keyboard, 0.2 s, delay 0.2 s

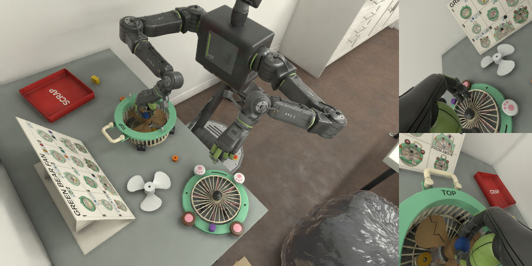R -127 863 738, 0 100 1, -100 0 3, 21, tips 15 29 125, 24 64 126, 6 67 125, -10 40 66, -21 39 59. L 168 764 502, 0 100 0, 69 0 73, 54, tips 15 -12 124, 24 -81 125, 6 -81 125, -10 -40 66, -21 -39 60. Base. Camera 962, 9 79 60, 99 -12 0

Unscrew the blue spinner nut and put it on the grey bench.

R> w1 q23 x18 thumb 0 -1 0 middle -1 -1 0 ring 0 0 -3 little 1 0 -1
